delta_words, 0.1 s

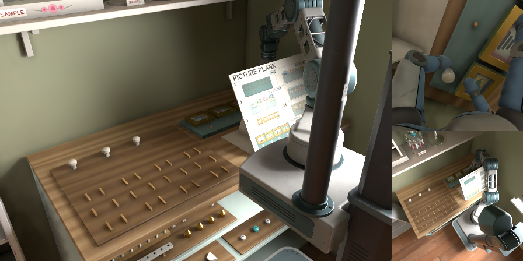R 288 567 1363, 0 100 0, -31 0 95, 39, tips 0 -29 157, 114 0 146, 0 29 157, -113 0 147. Base. Camera 645, -2 48 88, 100 4 0

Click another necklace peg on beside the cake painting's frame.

R left 47 up 4 near 25 tipaway 0 open 2t500500500i509500493m500502501r489500491 B500500500
